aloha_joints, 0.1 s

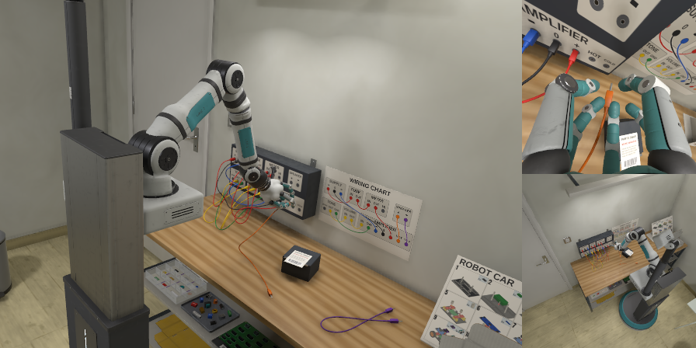R joints -9 49 110 33 -31 93, 713 36 979, 74 -16 -66, -41 -88 -23, 39, tips 0 -36 147, 35 -11 147, 22 29 147, 5 8 144, -10 -9 146. Torso joints 844. Base. Camera -550 -998 1688, 68 65 -34, 71 -70 9
[-0.162, 0.863, 1.919, 0.582, -0.535, 1.627, 0.25, 0.000, -0.036, 0.147, 0.035, -0.011, 0.147, 0.022, 0.029, 0.147, 0.005, 0.008, 0.144, -0.010, -0.009, 0.146, 0.844, 0.000, 0.000, 0.000]

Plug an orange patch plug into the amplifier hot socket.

[-0.186, 0.949, 1.828, 0.625, -0.543, 1.613, 0.22, 0.000, -0.036, 0.147, 0.035, -0.011, 0.147, 0.022, 0.029, 0.147, -0.002, -0.002, 0.142, 0.000, 0.002, 0.139, 0.844, 0.000, 0.000, 0.000]
